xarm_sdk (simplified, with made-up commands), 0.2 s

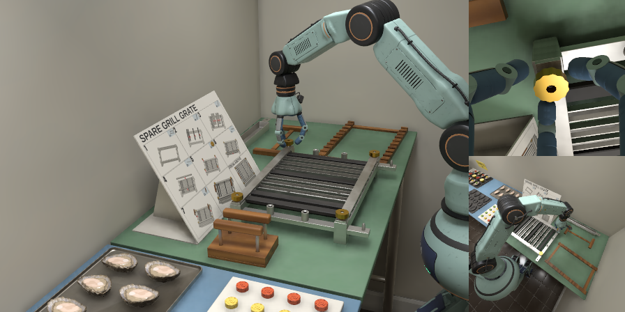R 417 -365 82, -3 4 -100, -56 83 5, 40, tips 0 -26 146, 26 15 147, -24 14 147. Base. Camera 328 1188 664, 16 -91 -38, -99 -15 -4
arm.set_servo_cartesian([417.0, -365.0, 82.3, 176.9, -0.2, -145.8])
arm.set_gripper_position(239)
arm.move_thumb(0.0, -26.3, 146.5)
arm.move_index(25.5, 14.8, 146.7)
arm.move_middle(-24.4, 14.1, 146.7)
base.move(0.0, 0.0, 0.0)

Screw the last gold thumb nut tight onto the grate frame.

arm.set_servo_cartesian([414.5, -362.1, 83.3, 179.0, -0.3, -145.8])
arm.set_gripper_position(232)
arm.move_thumb(0.0, -26.4, 146.8)
arm.move_index(23.9, 13.9, 146.8)
arm.move_middle(-23.8, 13.5, 146.6)
base.move(-0.1, -0.1, 0.0)
